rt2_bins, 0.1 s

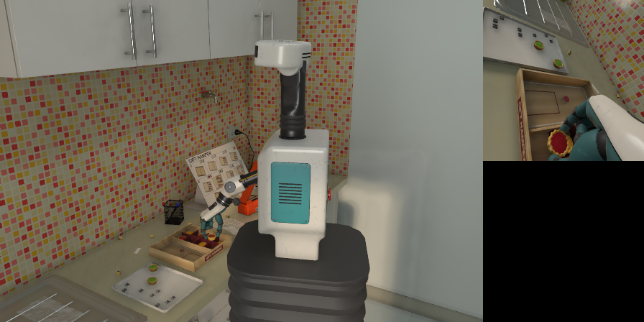R 351 -466 75, 0 0 -100, 88 48 0, 20, tips 15 22 124, 15 69 125, 7 44 67, -10 41 60, -22 40 55. Base. Camera -94 1020 860, 20 -94 -29, -98 -20 -2

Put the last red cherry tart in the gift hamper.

0 128 129 123 128 129 127 242 128 128 128 128 128 128 128 128 128 128 128 128 128 128 128 128 128 128
